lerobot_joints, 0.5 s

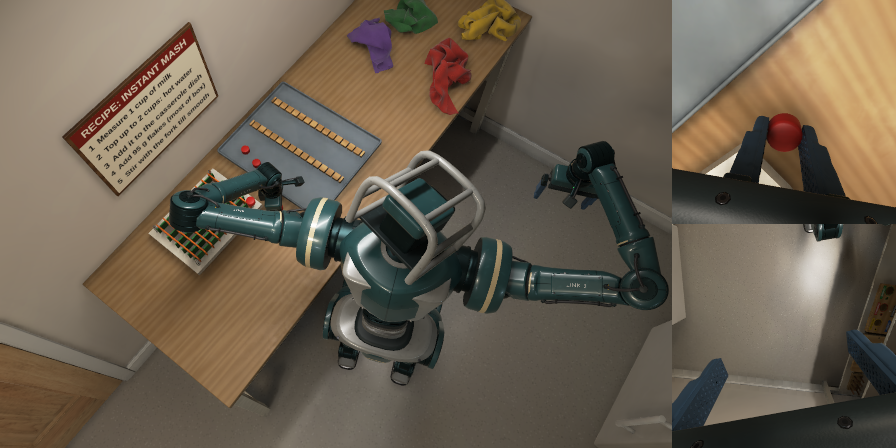R joints 6 115 17 117 124 -98 32, 313 -364 1161, 0 0 -100, 0 100 0, 110. L joints 40 112 -73 135 -100 56 -44, 219 423 879, 0 1 -100, -95 -30 0, 29. Torso joints 401. Base. Camera -414 -3 2379, 38 14 -91, 27 -96 -3
{"right_j1.pos": 6.5, "right_j2.pos": 115.4, "right_j3.pos": 17.2, "right_j4.pos": 117.0, "right_j5.pos": 123.7, "right_j6.pos": -98.0, "right_j7.pos": 31.9, "right_grip.pos": 100, "left_j1.pos": 39.7, "left_j2.pos": 112.0, "left_j3.pos": -72.9, "left_j4.pos": 134.8, "left_j5.pos": -100.4, "left_j6.pos": 56.4, "left_j7.pos": -43.7, "left_grip.pos": 26, "t1.pos": 401.2, "forward.pos": 0.0, "left.pos": 0.0, "turn_left.pos": 0.0}

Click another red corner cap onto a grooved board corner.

{"right_j1.pos": 6.5, "right_j2.pos": 115.4, "right_j3.pos": 17.2, "right_j4.pos": 117.0, "right_j5.pos": 123.7, "right_j6.pos": -98.0, "right_j7.pos": 31.9, "right_grip.pos": 100, "left_j1.pos": 41.7, "left_j2.pos": 134.1, "left_j3.pos": -90.1, "left_j4.pos": 132.8, "left_j5.pos": -89.2, "left_j6.pos": 42.0, "left_j7.pos": -53.7, "left_grip.pos": 0, "t1.pos": 401.3, "forward.pos": 0.0, "left.pos": 0.0, "turn_left.pos": 0.0}
